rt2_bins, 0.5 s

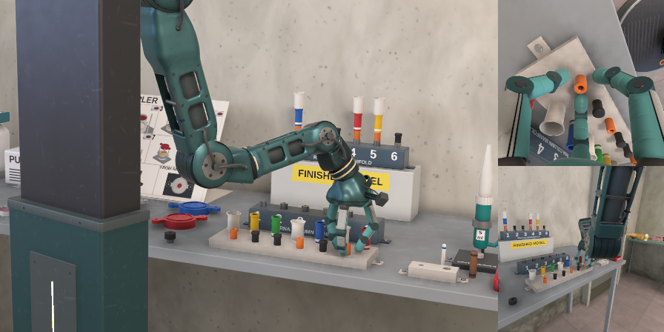R 455 -187 40, 0 0 -100, -72 70 0, 34, tips 0 -25 153, 22 13 153, -22 12 153. Base. Camera -1019 -1038 551, 78 59 -20, 61 -79 3

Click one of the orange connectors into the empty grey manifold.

0 129 127 127 128 128 126 254 128 143 125 113 119 123 142 119 124 128 128 128
